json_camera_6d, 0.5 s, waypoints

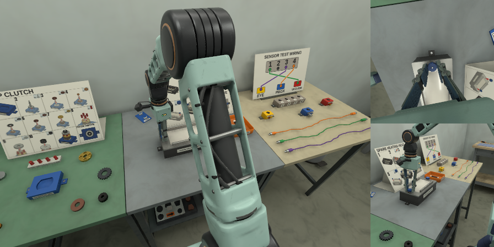R -101 52 771, 0 75 67, -43 -60 67, 26. Base. Camera 650, 0 -74 -67
{"arm": {"position": [-0.101, 0.052, 0.771], "rotation": [-0.901, 0.286, -0.325, -0.433, -0.602, 0.671], "gripper": 0.026}, "base": [0.000, 0.000, 0.000]}

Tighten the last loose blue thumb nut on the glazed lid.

{"arm": {"position": [-0.101, 0.051, 0.772], "rotation": [-0.790, -0.404, 0.461, 0.613, -0.521, 0.594], "gripper": 0.018}, "base": [0.000, 0.000, 0.000]}
